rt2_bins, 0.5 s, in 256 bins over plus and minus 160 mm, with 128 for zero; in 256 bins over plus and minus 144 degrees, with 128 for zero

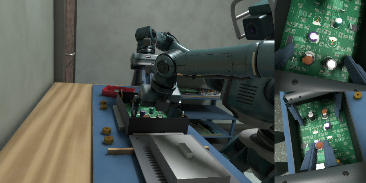R 452 -35 115, -1 52 -85, 100 1 0, 16. L 455 65 39, 1 -45 -89, -100 -1 0, 110. Base. Camera 648 643 272, -22 -94 -24, -97 20 10

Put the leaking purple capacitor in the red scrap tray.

0 157 37 129 128 128 128 255 128 128 128 128 128 128 0 128 128 128
